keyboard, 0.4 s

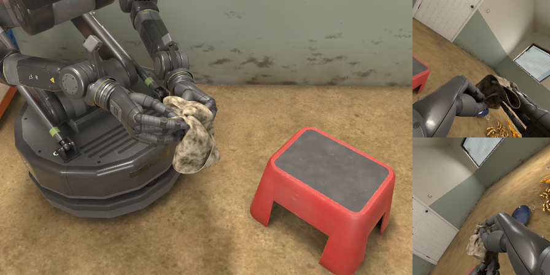R -65 539 601, 98 17 7, 7 0 -100, 0, tips 21 68 111, 21 83 129, 5 39 121, -12 68 122, -28 71 109. L -53 605 621, -27 14 -95, -96 0 28, 0, tips 14 -40 126, 21 -50 125, 4 -49 126, -12 -47 122, -27 -49 109. Camera 1103, -2 71 71, 100 3 0

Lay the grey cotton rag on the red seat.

L> d8 r4 w13 thumb 3 -12 -11 index -1 7 -5 middle 0 3 -3
